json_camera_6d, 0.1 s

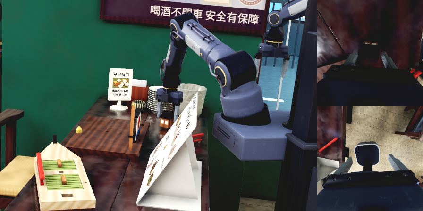R 448 -126 2062, -8 96 26, 97 1 26, 110. L 39 50 2263, -9 96 26, 87 20 -45, 71. Base. Camera 1433, 8 -96 -26
{"right": {"position": [0.448, -0.126, 2.062], "rotation": [-0.248, -0.269, 0.930, 0.965, 0.014, 0.261], "gripper": 0.110}, "left": {"position": [0.039, 0.050, 2.263], "rotation": [0.487, -0.186, 0.854, 0.869, 0.199, -0.452], "gripper": 0.071}, "base": [0.000, 0.000, 0.000]}

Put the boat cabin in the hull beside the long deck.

{"right": {"position": [0.448, -0.126, 2.062], "rotation": [-0.248, -0.270, 0.930, 0.965, 0.014, 0.262], "gripper": 0.110}, "left": {"position": [0.039, 0.051, 2.264], "rotation": [0.487, -0.186, 0.853, 0.869, 0.202, -0.452], "gripper": 0.038}, "base": [0.000, 0.000, 0.000]}
